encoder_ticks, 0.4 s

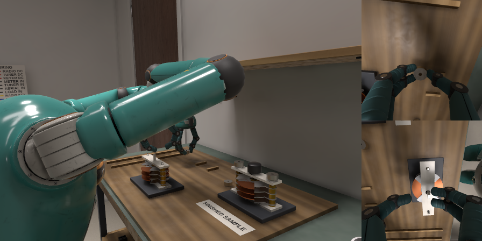R joints 132 45 -73 114 112 -90 -82, 368 9 132, 0 2 -100, -100 -1 0, 34, tips 0 -27 130, 12 24 131, -12 24 131. L joints 116 60 -73 93 -81 93 62, 543 143 76, 0 0 -100, 100 4 0, 18, tips 0 17 145, 12 -18 146, -12 -18 146. Torso joints 381. Base. Camera 40 -736 346, 47 87 -15, 87 -48 -4
3547,2564,1222,3341,3317,1025,1113,34,0,-27,130,12,24,131,-12,24,131,3368,2725,1214,3106,1129,3111,2759,18,0,17,145,12,-18,146,-12,-18,146,381,0,0,2048

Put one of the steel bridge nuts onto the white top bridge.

3526,2648,1210,3236,3310,972,905,34,0,-26,129,12,25,131,-12,25,131,3430,2766,1232,3297,1207,3125,3243,3,0,10,143,12,-14,145,-12,-11,144,381,0,0,2048
